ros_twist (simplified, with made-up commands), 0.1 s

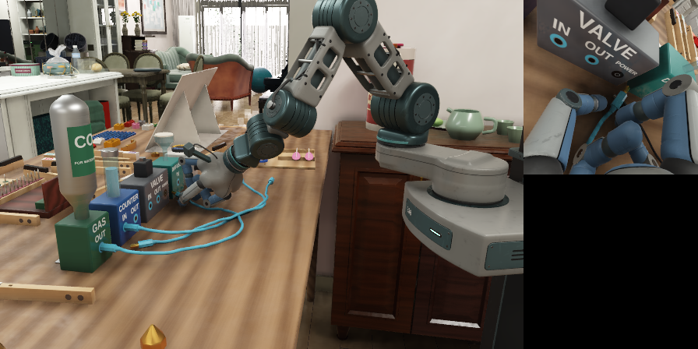R 633 -182 19, 59 -48 -65, -62 -78 1, 23, tips 0 -20 157, 21 0 125, 0 22 157, 23 0 99. Base. Camera 616 820 380, -14 -95 -29, -99 15 0

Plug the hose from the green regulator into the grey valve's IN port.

twist: {linear: {x: 0.000, y: 0.000, z: 0.000}, angular: {x: 0.00, y: 0.00, z: 0.00}}
gripper: {position: 0.014}
thumb: {thumb_x: 0.000, thumb_y: 0.081, thumb_z: 0.010}
index: {index_x: 0.000, index_y: 0.000, index_z: 0.000}
middle: {middle_x: 0.000, middle_y: -0.061, middle_z: 0.000}
ring: {ring_x: 0.000, ring_y: 0.000, ring_z: 0.000}
cmd_vel: {linear: {x: 0.000, y: 0.000}, angular: {z: 0.00}}
